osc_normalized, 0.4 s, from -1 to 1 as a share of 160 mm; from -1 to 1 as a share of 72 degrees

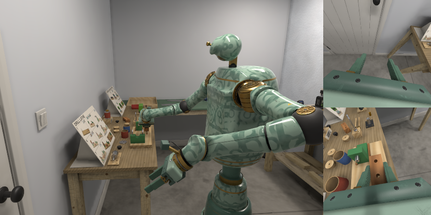R 466 -530 89, 0 -77 -64, -100 1 -1, 35. L 448 390 203, 75 -16 -64, -21 -98 0, 61. Base. Camera 454 1013 619, -7 -97 -24, -100 7 -1

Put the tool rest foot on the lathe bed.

[0.004, 0.006, -0.002, 0.000, 0.000, 0.000, 0.54, 0.000, 0.000, 0.000, 0.000, 0.000, 0.000, -0.12, 0.000, 0.000, 0.000]
